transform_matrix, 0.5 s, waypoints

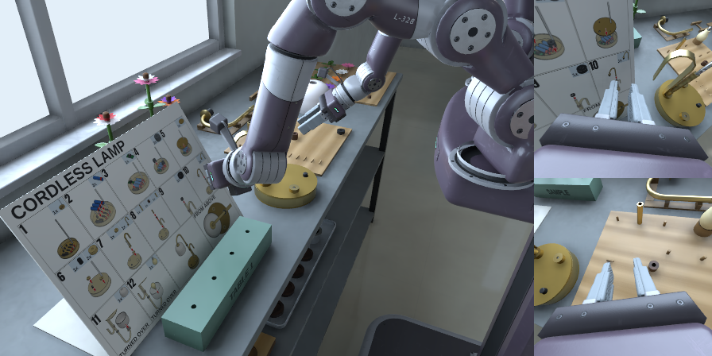R 512 -172 883, 70 31 -64, 40 -92 -1, 35. L 541 245 954, 68 -48 -55, -57 -82 1, 20. Base. Camera 140 864 1421, 36 -76 -55, -90 -43 0
right matrix: 0.594 0.397 0.700 0.512 0.251 -0.918 0.308 -0.172 0.765 -0.007 -0.644 0.883; gripper: 0.035
left matrix: 0.458 -0.570 0.682 0.541 -0.307 -0.822 -0.480 0.245 0.834 0.010 -0.551 0.954; gripper: 0.020
base: 0.000 0.000 0.000

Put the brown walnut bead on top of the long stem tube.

right matrix: 0.619 0.275 0.735 0.528 0.175 -0.961 0.212 -0.228 0.765 -0.003 -0.644 0.859
left matrix: 0.458 -0.570 0.683 0.541 -0.307 -0.822 -0.480 0.245 0.834 0.010 -0.551 0.954
